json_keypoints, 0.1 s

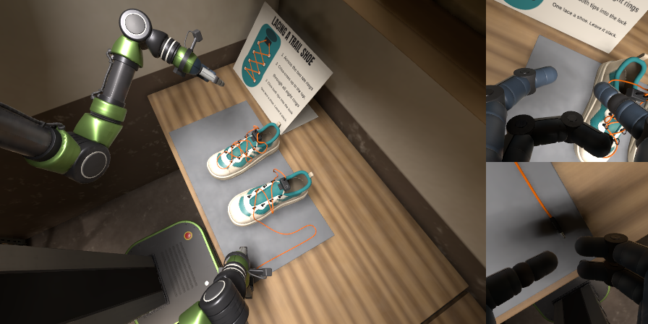R 362 -166 62, 15 -19 -97, -44 -89 11, 14, tips 0 -16 129, 12 15 130, -12 15 130. L 521 381 260, 60 -4 -80, 26 -94 24, 14, tips 0 34 146, 12 -17 147, -12 22 98. Base. Camera 361 -136 800, 19 37 -91, 89 -45 0
{"right": {"points": [343.0, -143.5, 178.1, 369.0, -151.0, 60.0, 354.1, -181.7, 63.6], "thumb": [0.0, -16.4, 129.3], "index": [11.5, 14.8, 130.2], "middle": [-11.5, 15.3, 130.2]}, "left": {"points": [449.2, 384.9, 355.9, 525.4, 364.4, 263.9, 516.5, 396.6, 255.7], "thumb": [0.0, 33.7, 145.6], "index": [11.5, -17.4, 146.7], "middle": [-11.5, 21.7, 97.8]}, "base": [0.0, 0.0, 0.000]}

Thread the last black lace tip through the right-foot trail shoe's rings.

{"right": {"points": [345.2, -145.6, 175.6, 369.1, -150.4, 56.8, 352.5, -180.7, 59.7], "thumb": [0.0, -16.6, 129.4], "index": [11.5, 15.1, 130.4], "middle": [-11.5, 15.6, 130.3]}, "left": {"points": [448.4, 390.1, 353.7, 525.1, 370.0, 262.0, 516.2, 402.4, 254.0], "thumb": [0.0, 33.8, 145.7], "index": [11.5, -17.8, 146.8], "middle": [-11.5, 21.3, 98.1]}, "base": [0.0, -0.1, 0.000]}
